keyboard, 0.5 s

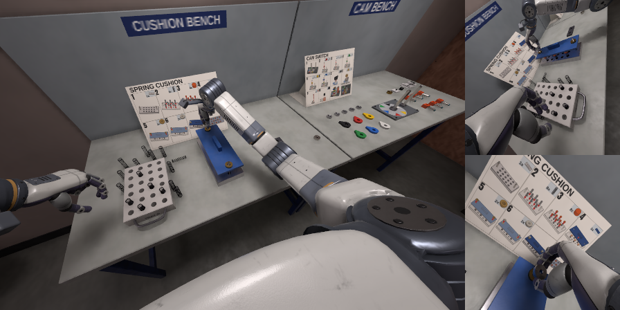R -123 455 588, 0 100 0, -41 0 91, 24, tips 15 28 124, 24 66 125, 6 67 125, -10 42 56, -22 42 51. L -371 394 175, 0 100 -1, -36 0 -93, 25, tips 15 -27 124, 24 -67 125, 6 -67 126, -10 -40 66, -21 -39 59. Base. Camera 587, 0 76 65, 100 0 0

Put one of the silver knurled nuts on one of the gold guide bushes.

R> f9 x15
